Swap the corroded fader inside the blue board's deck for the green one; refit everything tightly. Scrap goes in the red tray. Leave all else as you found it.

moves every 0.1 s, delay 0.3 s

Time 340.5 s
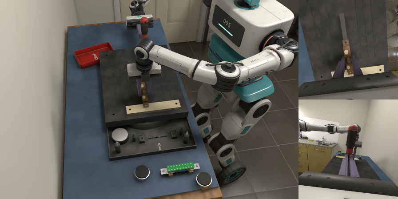C548 R494699518517506402401500483005e530672638 L493729466498599511599500517023e563667427

hold
hold
L501486497500499500500
L503475491500496500500
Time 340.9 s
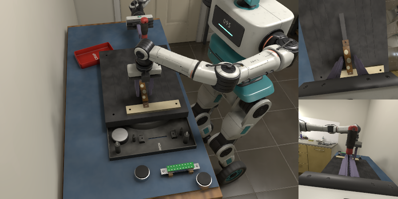C548 R494699518517506402401500483005e530672638 L493729466498599512599500517042e563668426

L510483475499486500500
L518500460498477500500
L521508451498473499500
L521509450499472499500e529499469
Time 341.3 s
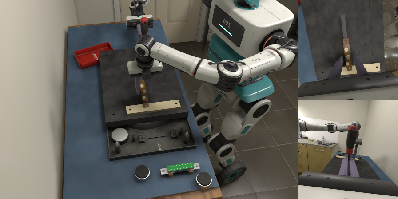C548 R494699518517506402401500483005e530672638 L495723461497599511596500526042e566664423

L521509451499472498500
L522508451498473498500
L522508450498473498500
L522508450499473498500
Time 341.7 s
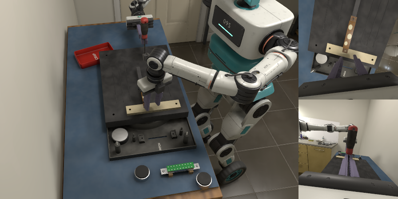C548 R494699518517506402401500483005e530673638 L505727439495600507577500563042e579665409

L522509451499473498500
L522509451499473498500
L522508451499473498500
L522508451499472497500
